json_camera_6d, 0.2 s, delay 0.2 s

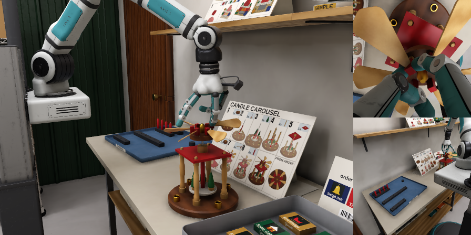R 108 11 1009, 6 97 24, -100 4 8, 158, tips 0 28 98, 11 -3 146, 69 94 130, -69 95 129, -13 -3 147. Base. Camera 506, -2 -98 -22
{"arm": {"position": [0.108, 0.011, 1.009], "rotation": [-0.067, 0.245, -0.967, -0.996, 0.042, 0.079], "gripper": 0.158, "thumb": [0.000, 0.028, 0.098], "index": [0.011, -0.003, 0.146], "middle": [0.069, 0.094, 0.130], "ring": [-0.069, 0.095, 0.129], "little": [-0.013, -0.003, 0.147]}, "base": [0.000, 0.000, 0.000]}

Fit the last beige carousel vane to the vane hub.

{"arm": {"position": [0.107, 0.016, 1.010], "rotation": [-0.067, 0.244, -0.967, -0.996, 0.042, 0.079], "gripper": 0.158, "thumb": [0.000, 0.028, 0.099], "index": [0.005, -0.002, 0.143], "middle": [0.068, 0.095, 0.129], "ring": [-0.068, 0.095, 0.130], "little": [-0.007, -0.002, 0.144]}, "base": [0.000, 0.000, 0.000]}
